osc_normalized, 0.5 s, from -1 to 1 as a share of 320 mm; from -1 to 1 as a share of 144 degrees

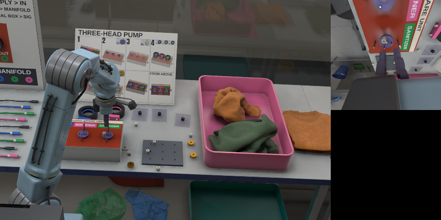R 451 -159 139, 0 0 -100, 99 16 0, 16. Camera -809 -322 1177, 79 -3 -61, 1 -100 5

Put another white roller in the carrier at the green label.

[0.340, -0.207, -0.165, 0.002, 0.001, -0.354, 0.47]
